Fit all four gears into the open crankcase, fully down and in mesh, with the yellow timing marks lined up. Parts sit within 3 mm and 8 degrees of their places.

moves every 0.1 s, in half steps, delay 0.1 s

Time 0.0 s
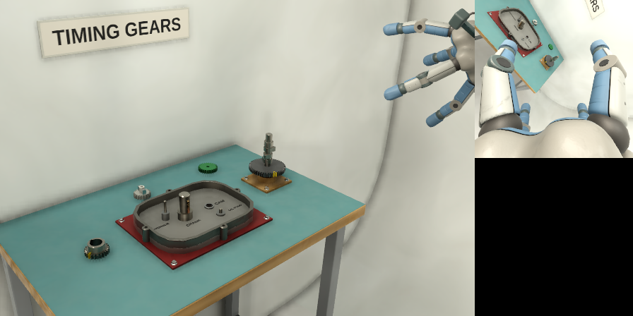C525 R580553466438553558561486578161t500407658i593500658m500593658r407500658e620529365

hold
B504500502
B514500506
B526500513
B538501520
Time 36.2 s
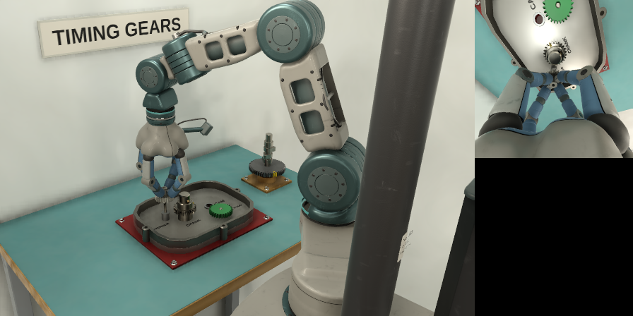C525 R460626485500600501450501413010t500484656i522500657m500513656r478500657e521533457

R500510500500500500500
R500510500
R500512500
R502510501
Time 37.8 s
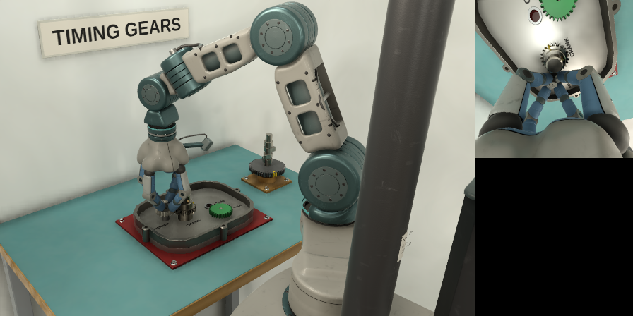C525 R460634486499600501450501414010t500484656i522500657m500513656r478500657e518535459

R500486500
R500478500
R500474500
R500474500
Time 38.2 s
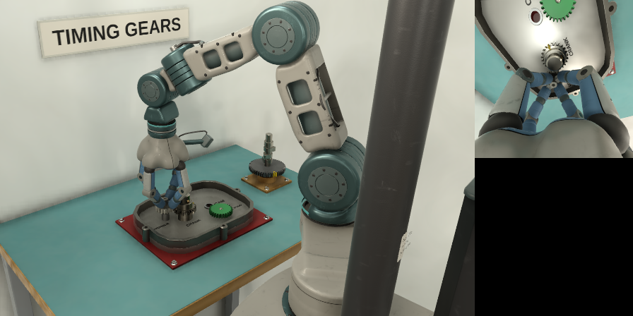C525 R460632485499600501450501414010t500484656i522500657m500513656r478500657e520534458

R500474500
R500478500
R500482500
hold
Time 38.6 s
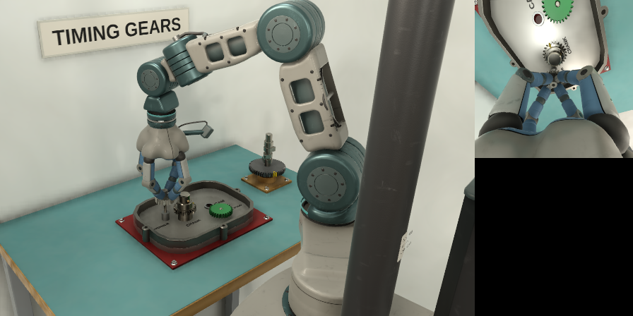C525 R460626485499600501450501414010t500484656i522500657m500513656r478500657e521533457

R498496499
Rm500493496
hold
hold
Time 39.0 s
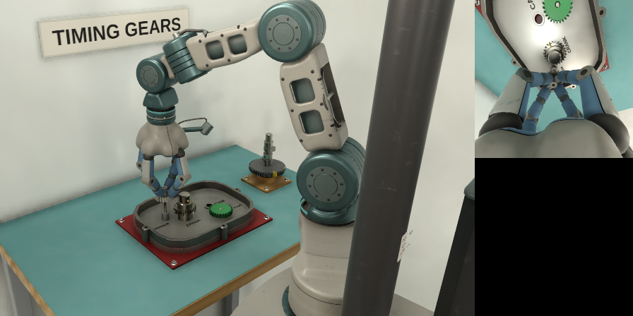C525 R460625485499600501450501414010t500484656i522500657m500513656r478500657e522533457

hold
Ri487500494
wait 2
R500502500499500497500
R500504500496498492500
R498508499496496492500
R500512500
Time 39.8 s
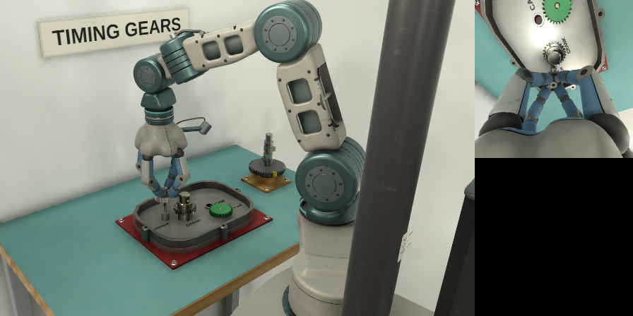C525 R460626485502600500451501413010t500484656i522500657m500513656r478500657e520533458

R500512500501500498500
R500510500
R500512500
R502512501m500493497
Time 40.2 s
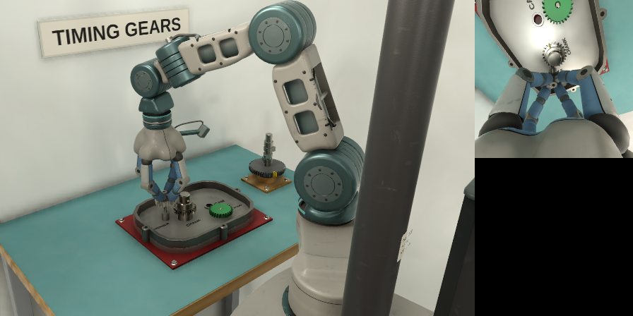C525 R460628485504600500451502413010t500484656i522500657m500513656r478500657e518534458

R502510501
R500510500
R500512500
R500512500
